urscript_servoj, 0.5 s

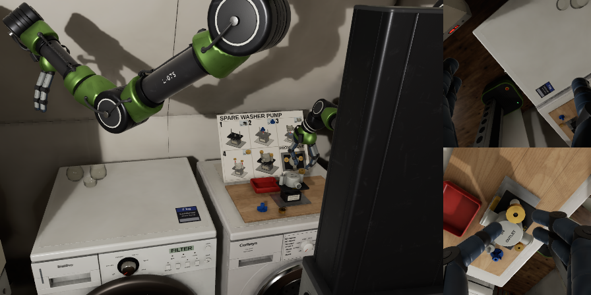R joints -4 19 78 26 -69 133, 631 -147 164, -1 -4 -100, -69 -72 4, 35, tips 0 -26 145, 12 25 147, -12 25 147. L joints 54 49 77 49 -112 114, 517 680 467, 10 2 -99, 81 -58 7, 126, tips 0 75 145, 12 -74 147, -12 -74 147. Torso joints 837. Base. Camera -576 375 772, 91 -15 -40, -15 -99 3
servoj([-0.0620, 0.3334, 1.3613, 0.4488, -1.2019, 2.3264]) # right
rq_move(185) # right
set_thumb([0.000, -0.026, 0.145]) # right
set_index([0.012, 0.025, 0.147]) # right
set_middle([-0.012, 0.025, 0.147]) # right
servoj([0.9505, 0.8612, 1.3454, 0.8517, -1.9563, 1.9895]) # left
rq_move(0) # left
set_thumb([0.000, 0.075, 0.145]) # left
set_index([0.012, -0.074, 0.147]) # left
set_middle([-0.012, -0.074, 0.147]) # left
set_torso([0.837])
set_base([0.000, 0.000, 0.0000])

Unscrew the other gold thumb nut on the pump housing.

servoj([-0.0660, 0.3406, 1.3366, 0.3787, -1.1396, 2.4907]) # right
set_base([0.000, 0.000, 0.0004])
